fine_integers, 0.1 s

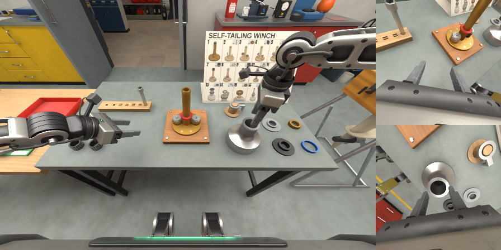R 418 -233 156, 0 0 -100, 94 -34 0, 49. L 410 211 105, 55 -51 -67, -68 -74 1, 62. Base. Head 0 50. Camera 117 0 469, 64 0 -77, 0 -100 0
41832,-23321,15558,-25723,-17989,-43,4929,40971,21103,10535,24410,-9494,10909,6179,0,0,0,9,8736

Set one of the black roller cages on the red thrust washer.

41823,-23325,15557,-25729,-17994,-38,4929,39583,26240,10154,24533,-9481,10921,6179,-4,4,4,3,8731
